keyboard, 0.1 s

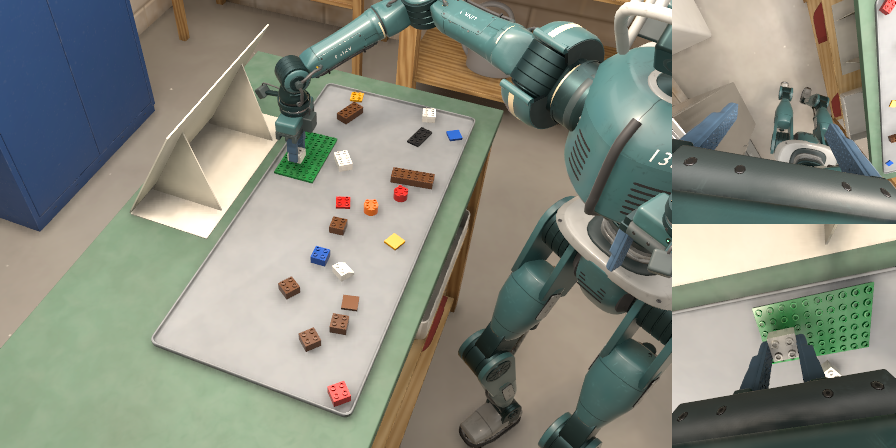R -91 1030 1161, 0 100 1, 34 0 94, 30. L 394 685 508, 0 100 0, -56 0 83, 110. Base. Camera 1089, 0 74 67, 100 0 0

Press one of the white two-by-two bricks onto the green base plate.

R> f3 x30
